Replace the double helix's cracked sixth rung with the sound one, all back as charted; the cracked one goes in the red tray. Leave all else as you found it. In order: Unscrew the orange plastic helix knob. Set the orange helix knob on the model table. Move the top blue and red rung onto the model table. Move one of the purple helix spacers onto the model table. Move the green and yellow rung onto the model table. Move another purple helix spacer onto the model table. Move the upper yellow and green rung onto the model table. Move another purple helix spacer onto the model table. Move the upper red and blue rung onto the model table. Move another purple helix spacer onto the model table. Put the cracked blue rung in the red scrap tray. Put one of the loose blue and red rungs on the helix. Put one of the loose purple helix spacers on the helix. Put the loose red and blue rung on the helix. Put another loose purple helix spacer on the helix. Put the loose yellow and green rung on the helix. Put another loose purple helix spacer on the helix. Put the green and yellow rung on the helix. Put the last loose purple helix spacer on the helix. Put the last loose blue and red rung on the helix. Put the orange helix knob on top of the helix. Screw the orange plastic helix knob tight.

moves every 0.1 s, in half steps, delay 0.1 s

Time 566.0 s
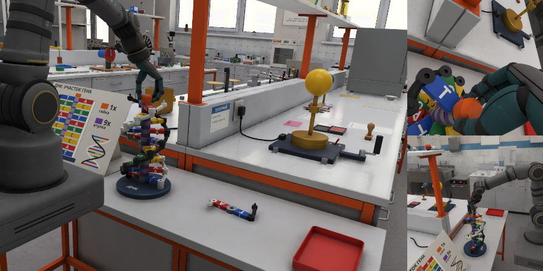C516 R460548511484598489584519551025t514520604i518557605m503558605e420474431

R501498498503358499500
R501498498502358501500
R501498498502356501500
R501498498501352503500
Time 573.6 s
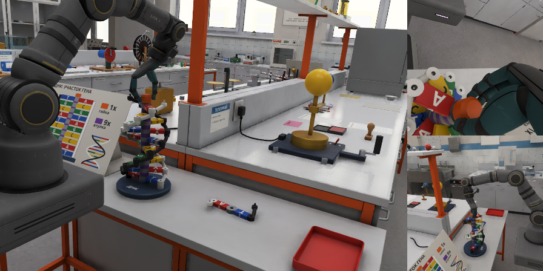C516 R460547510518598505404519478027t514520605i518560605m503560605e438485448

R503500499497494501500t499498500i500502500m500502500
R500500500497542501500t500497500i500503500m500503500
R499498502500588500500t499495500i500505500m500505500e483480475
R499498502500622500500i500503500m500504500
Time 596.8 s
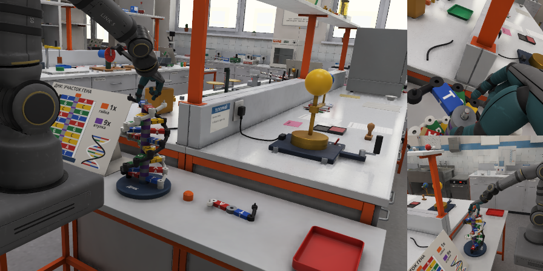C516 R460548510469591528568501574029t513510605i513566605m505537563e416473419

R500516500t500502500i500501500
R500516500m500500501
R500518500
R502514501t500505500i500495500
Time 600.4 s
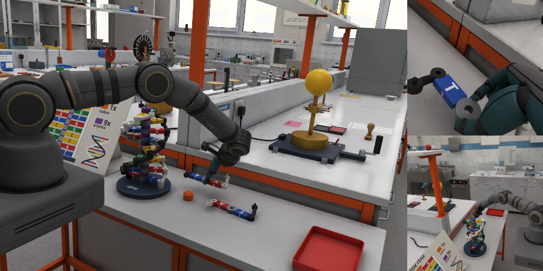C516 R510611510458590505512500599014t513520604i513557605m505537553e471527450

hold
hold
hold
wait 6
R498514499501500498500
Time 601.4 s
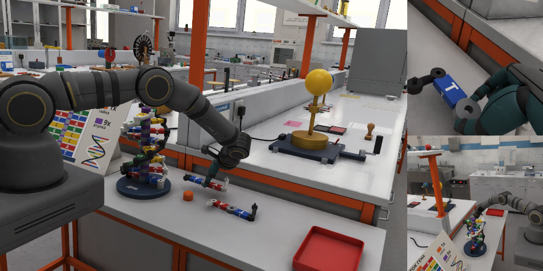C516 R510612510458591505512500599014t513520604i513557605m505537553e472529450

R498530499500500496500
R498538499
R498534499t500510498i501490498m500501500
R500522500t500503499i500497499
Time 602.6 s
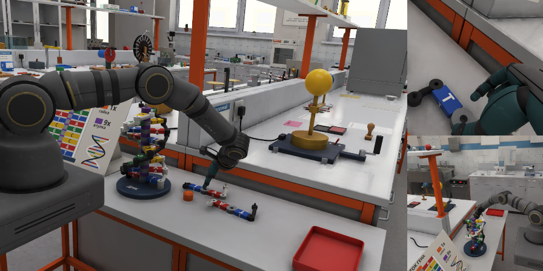C516 R510611510460591505512500599024t513514605i512564605m505536556e471528449

R469340506500498500500t500501500e454380495
R453334508500496500500m500500503
R441334509499492502500
R433336508499490502500
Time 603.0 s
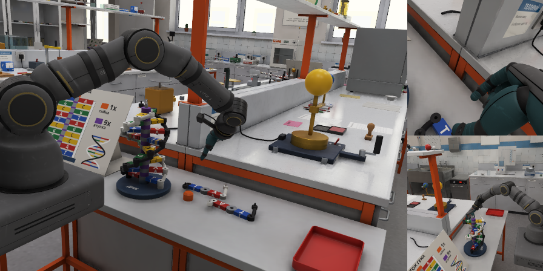C516 R505586511460592505511500599024t513514604i512564605m505536562e465510448

R427338507499488502500
R424340503501486503500
R417344500501482503500
R400358497498478504500
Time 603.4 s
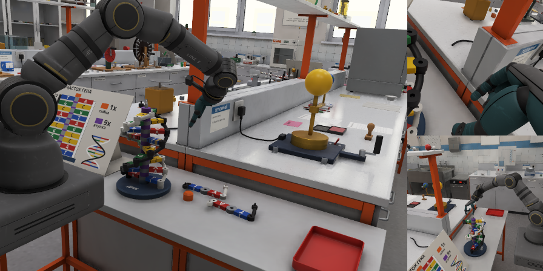C516 R494561512460591503505500600023t513514605i512564605m505536562e454493445

R382380496498474504500
R364420496498472504500
R359456497499472502500
R376482498499478502500
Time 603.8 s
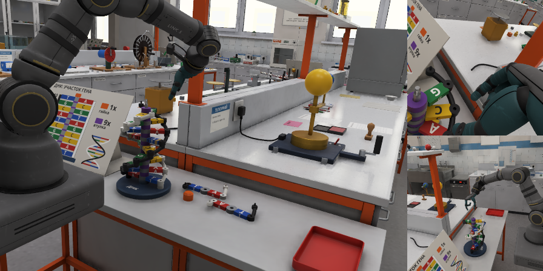C516 R476543511459591497492500600023t513514605i512564605m505536562e443483440

R402496498499482502500
R442500498
hold
hold
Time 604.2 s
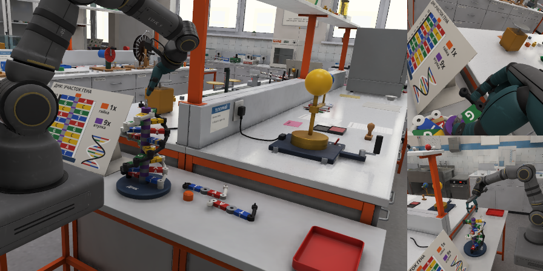C516 R461542510459591493483500599023t513514605i512564605m505536562e434478436

R498500499
hold
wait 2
R502514501
R502532501
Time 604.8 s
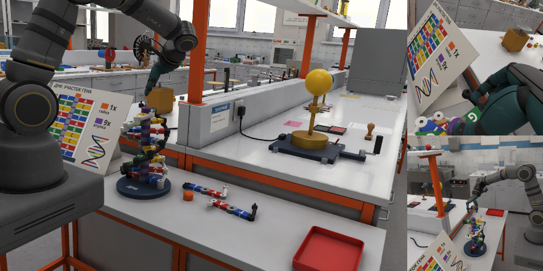C516 R460542510459591493483500599023t513514605i512564605m505536562e434478435

R502552501
R502564501
R500560500
R500548500t500503500i500497500
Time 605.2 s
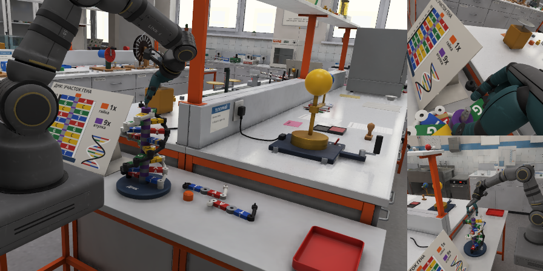C516 R460550510458591493483500598023t513514605i512564605m505536562e436479437

R500530500t500505500i500494500
R500518500t500505500
Rt500505500i500494500
Rt500504500i500494500
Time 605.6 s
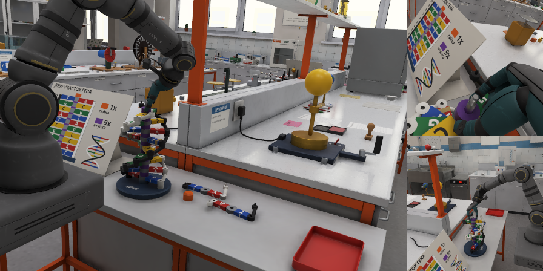C516 R460555510458591493483500599017t513519605i512560606m505536562e437480438

Rt500504500i500494500
R502496501t500505499i501494499
R502484501t501511497i502488496m500500498
R503466499t501516495i503484494m500500497
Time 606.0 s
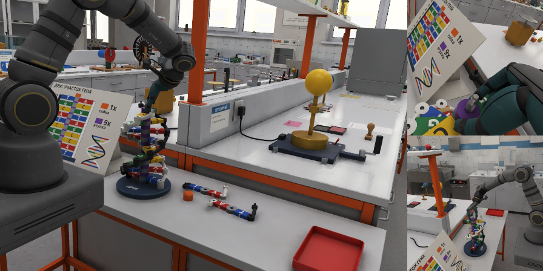C516 R460555510459591493483500599014t513520605i512557606m505536562e437480438

R501436498
R501412498t501517495i502484495m500500497
R506398496m500500497
R513400490
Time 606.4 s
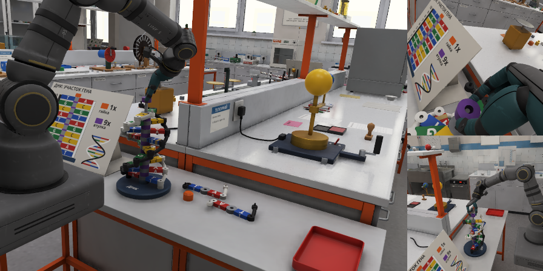C516 R460545510459591493483500599012t512521604i513556605m505536559e435479436

R538428473499498502500
R564464454499496502500t502516496i503483495m500500497
R596502431
R613534417500496500500
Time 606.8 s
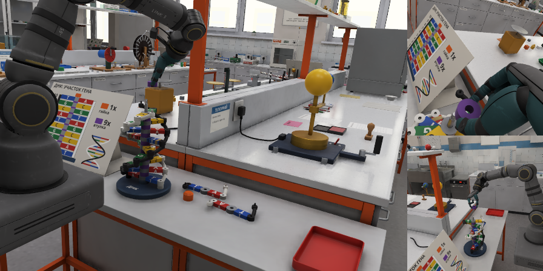C516 R466535506459591492482500598012t512521604i513556605m506536556e434478434

R611574418500500500500
R593612428500506500500m500501498
R565646448500512500500
R539666467500514500500
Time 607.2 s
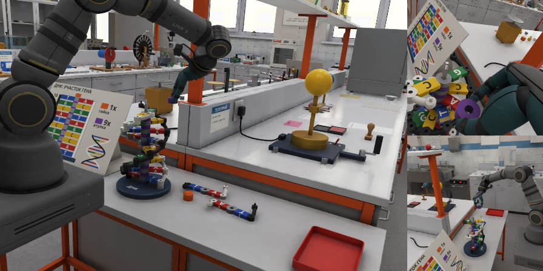C516 R483547494458591493483500598013t512521604i513556605m506537554e443482435

R521676478500512500500
R511680485e559554530
R508680488499498497500
R507680490499490497500
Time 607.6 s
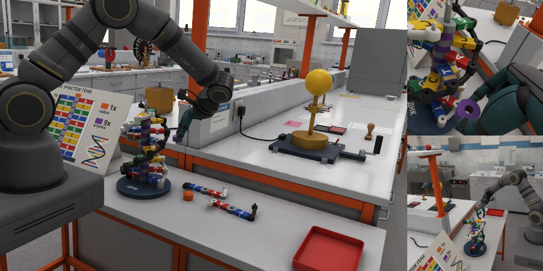C516 R487574490457590495488499599013t512521604i513556605m506537553e453489438

R506676492499484497500t503517495i502484495
R506666492501482498500
R505636494501484498500
R502602495501488498500
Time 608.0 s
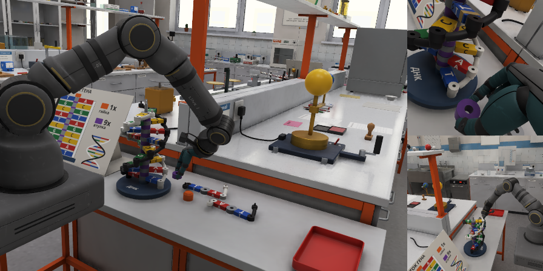C516 R488601489458590492480500598013t513521604i513556605m506537553e464503444

R502562496
hold
R500512500500498500500
R500502500
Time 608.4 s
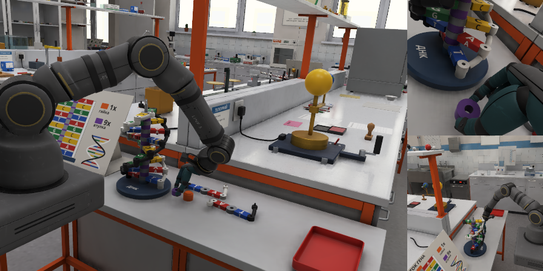C516 R488612488459591490476500597013t513521604i513556605m506537553e469513445

hold
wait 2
R500516500
R499532502
R499540502
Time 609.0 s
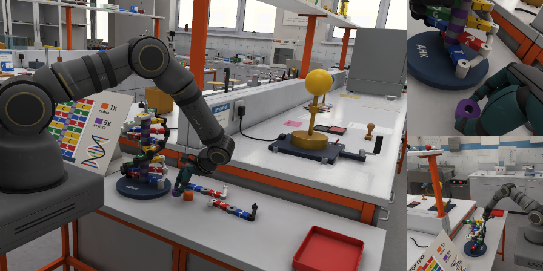C516 R488612488459591490476500597013t513521604i513556605m506537553e469514446

R499536502498500499500t502513497i502488497
R500524500t501504499i501496499
R500514500t500499500i500501500
Rt500499500i500501500
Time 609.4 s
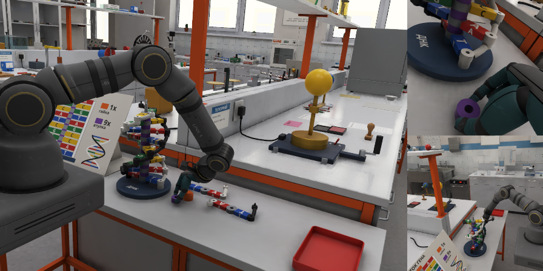C516 R488618489459590489475500597013t513521604i513557606m506537553e470518446

R500498500t500498500i500501500
R500480500t500498500i500502500
R500454500t500494500i500506500m500500501
R502416501500502500500i500506500m500499505
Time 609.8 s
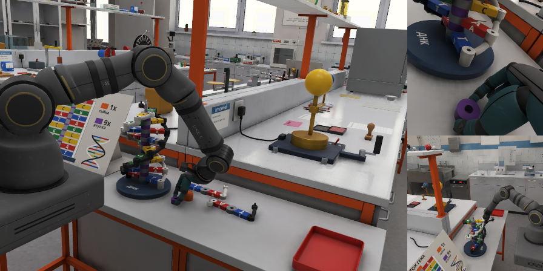C516 R488618489459591489476501597017t513519604i513559606m506537553e470518446

R505382504499510502500t500499500i500502500m500500506
R516366514499532502500t500498500i500503500m500500506
R528364526499560502500m500500505e445402476
R542378538500586500500m500500504e439406475
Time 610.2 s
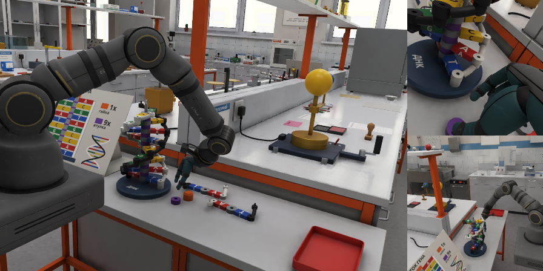C516 R489603489459591491481501598022t513515604i513563606m506537558e466506444

R551394549502604501500e431414478
R556404551502614501500
R558406548502620501500
R563394537500620500500
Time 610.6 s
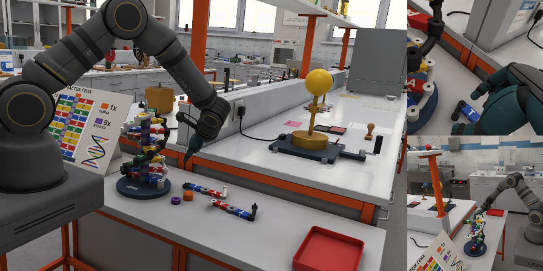C516 R496585497459591512531501595025t513514604i513566606m506537562e456492440

R565382522500618500500
R564366498501606498500
R563356476501590498500
R561350451502568496500
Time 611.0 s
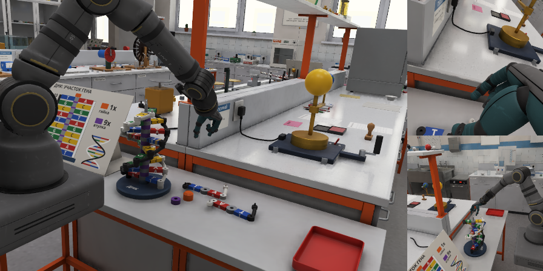C516 R506568502474591533581502558025t513514604i513566606m506537562e442482438

R556352433501548498500
R541358422501534498500
R521368424500526500500
R486392443500520500500
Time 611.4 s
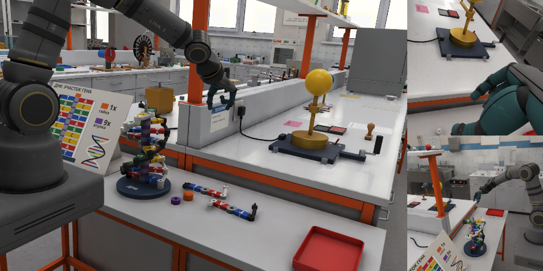C516 R515545494487590541595500530025t513514604i513566606m506537562e431476432

R452422470498514499500
R411460504497510501500
R382492533
R362518555500504500500
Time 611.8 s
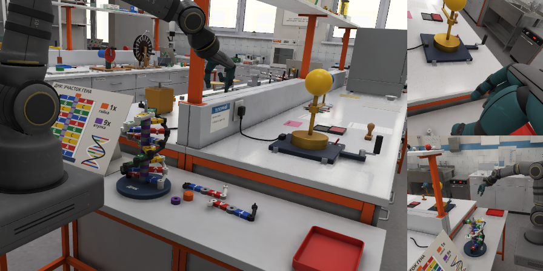C516 R510531487491591542598500521025t513514604i513566606m506537562e422473422

R354532567
R350540571
R351542574
R356542572
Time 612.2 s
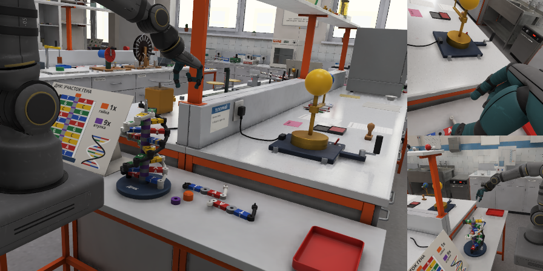C516 R488534496492591542598500519025t513514604i513566606m506537562e414473414

R365540567
R391534554
R418526542
R452516525
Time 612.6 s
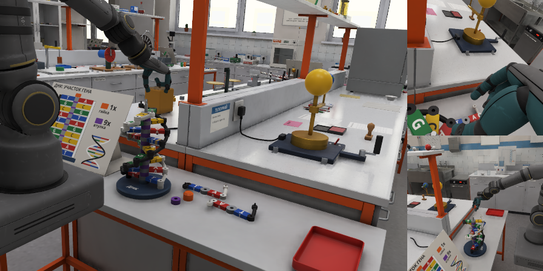C516 R466540507492591541598499519025t513514604i513566606m506537562e410473414

hold
R491502505
hold
hold
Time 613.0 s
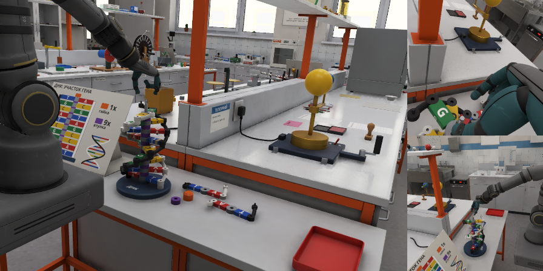C516 R460542509492591542598500519025t513514604i513566606m506537562e410473415

R502500501
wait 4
R504500502
hold
hold
hold
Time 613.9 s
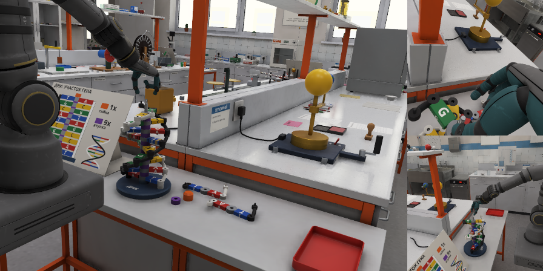C516 R460542510492591542598500519025t513514604i513566606m506537562e410473415

hold
R502520501
R502542501499498502500
R504566502
R504580500
